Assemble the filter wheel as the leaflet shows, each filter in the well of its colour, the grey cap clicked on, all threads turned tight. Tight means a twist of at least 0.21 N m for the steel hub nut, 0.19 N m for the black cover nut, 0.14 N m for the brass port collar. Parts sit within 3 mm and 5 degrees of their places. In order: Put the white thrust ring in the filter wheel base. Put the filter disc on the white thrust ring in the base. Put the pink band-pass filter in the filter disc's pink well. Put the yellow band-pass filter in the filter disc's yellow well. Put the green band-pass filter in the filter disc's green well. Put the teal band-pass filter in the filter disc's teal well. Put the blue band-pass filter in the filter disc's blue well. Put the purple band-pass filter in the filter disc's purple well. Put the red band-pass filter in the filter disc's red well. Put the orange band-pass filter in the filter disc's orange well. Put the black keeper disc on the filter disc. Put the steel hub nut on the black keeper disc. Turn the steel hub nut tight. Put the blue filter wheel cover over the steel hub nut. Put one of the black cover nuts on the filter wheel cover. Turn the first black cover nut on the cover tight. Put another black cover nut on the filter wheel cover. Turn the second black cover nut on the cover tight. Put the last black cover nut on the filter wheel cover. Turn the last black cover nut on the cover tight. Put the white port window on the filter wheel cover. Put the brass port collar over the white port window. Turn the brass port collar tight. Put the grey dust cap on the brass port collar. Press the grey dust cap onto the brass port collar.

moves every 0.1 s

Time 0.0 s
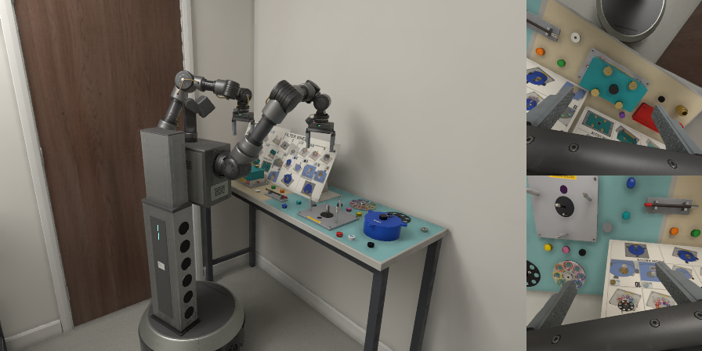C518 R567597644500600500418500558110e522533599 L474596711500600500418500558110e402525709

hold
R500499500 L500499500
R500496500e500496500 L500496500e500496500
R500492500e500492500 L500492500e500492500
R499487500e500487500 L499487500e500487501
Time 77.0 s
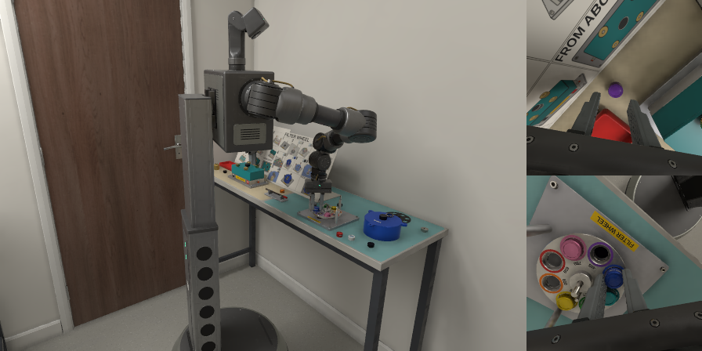C518 R560654600500600500400500506024e588555555 L486651762500600500460500408039e447537741

hold
hold
hold
L500506499
L500513498
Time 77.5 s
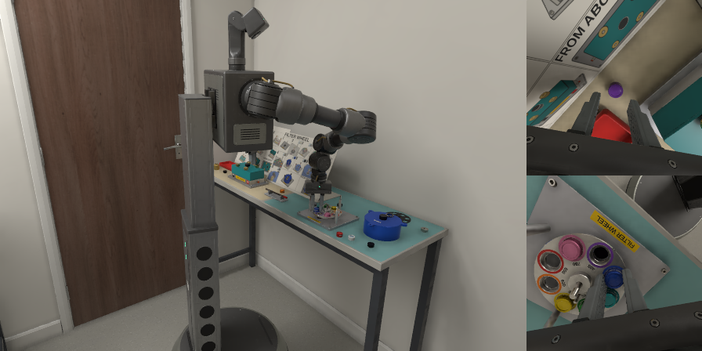C518 R560654600500600500400500505024e588555555 L486651762500600500460500408039e447538741

L500520498
L500521499
L500519499
L500515500
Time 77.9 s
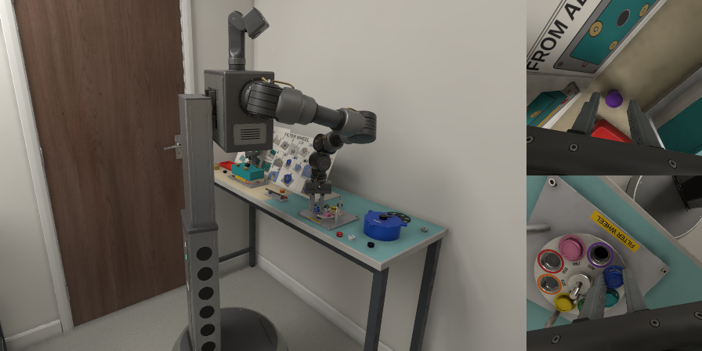C518 R561654600500600500400500505024e588555555 L486659761500600500460500408039e451541741

L500509500
hold
hold
L500499499500500500478
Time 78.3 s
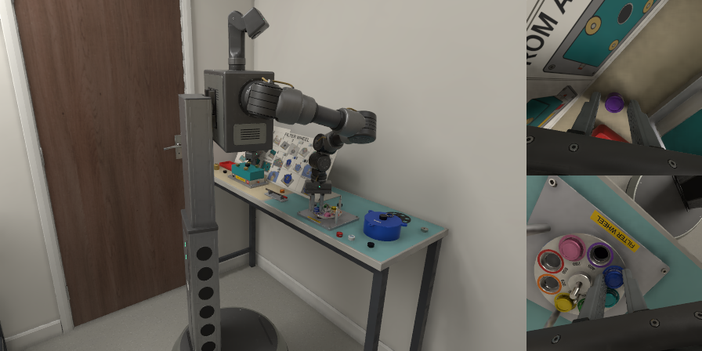C518 R560654600500600500400500505024e588555555 L486661761500600500460500408039e453542741

hold
hold
hold
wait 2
R499500500500500500510 L500500500500500500490
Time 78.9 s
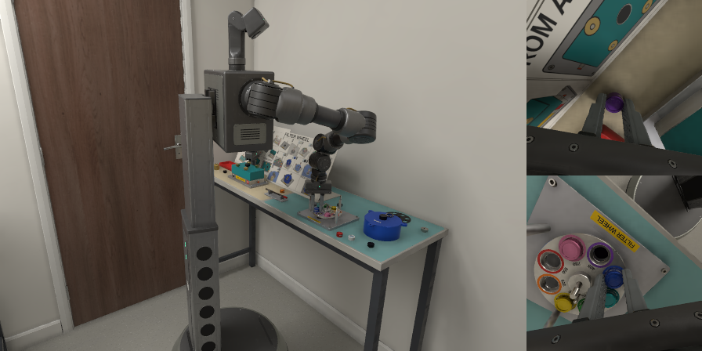C518 R560654600500600500400500505024e588555555 L486661761500600500460500408024e453542741

R499500500500500500505
hold
hold
hold
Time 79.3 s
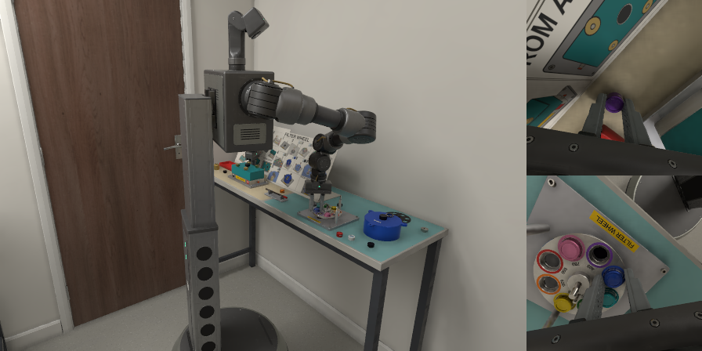C518 R560654600500600500400500505029e588555555 L486661761500600500460500408024e453542741

hold
R500495498 L500494500
R500487496500499500500 L500483500500498500500
R500481486500496500500 L500468499500494500500
R498481470500491500500e511482478 L500453497500488500500
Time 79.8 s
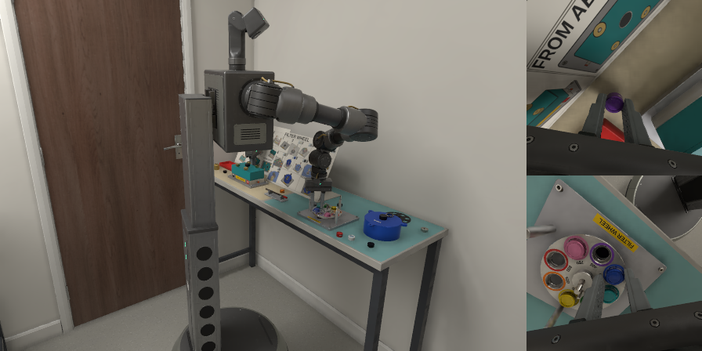C518 R560650598500600500400500503029e589552553 L486655761500600500463500407024e449540741

R497486454500487500510e512486466 L502446491500484500500
R498491443500484500500e512489455 L504446481500482500500
R502495439500483501500e510491447 L508457469500481501500
R506496439500483501500 L511473457500481501500
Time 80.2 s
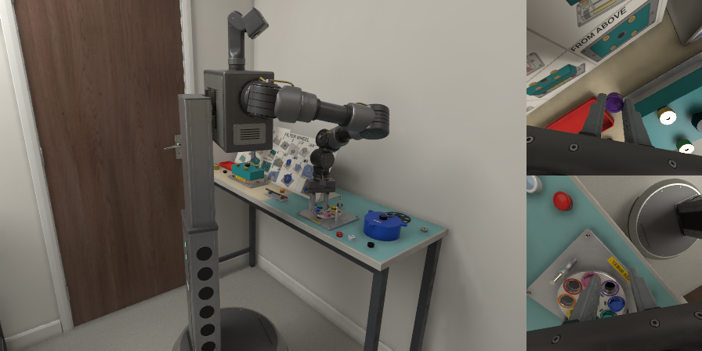C518 R560646578500600500401500484039e594548537 L488636755501600500485500401024e438534740

R513496441500484501500 L515487449500482501500
R521496443500484500500 L516496444499482500500
R529496447500484500500 L517500441499481500500
R535496452500483500500 L516501439499480500500
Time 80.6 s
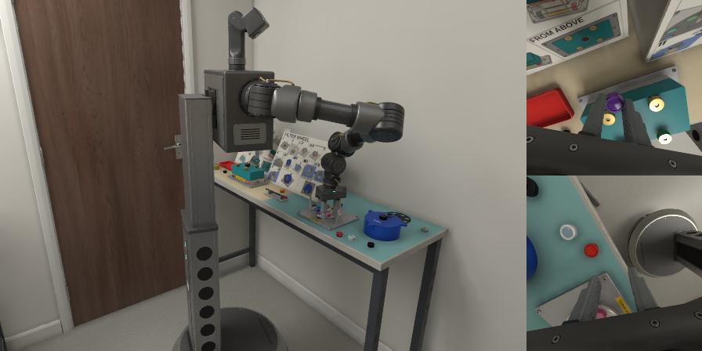C518 R567645557500600500407500463039e595544511 L494633734500600500510500400024e441534741

R536496461500485500500e491484451 L517500440500480500500e535503503
R530497471500488500500 L518500441500480500500e542502505
R519498483499493500500 L519501442499480500500e551504502
R509499493 L519501443499480500500e558505499
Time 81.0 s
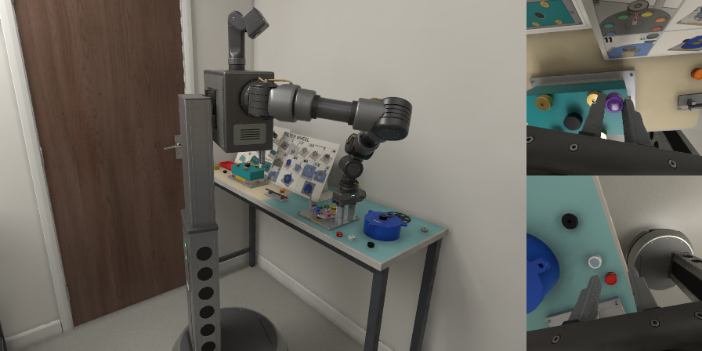C518 R579643544500600500414500448039e592539496 L501633711500600501535501406024e457535742

R503499499500499500500 L519501442499480500500e566507494
R500500500 L519501442500480500500e573509488
L520501441499480500500e577509480
L521500441499480500500
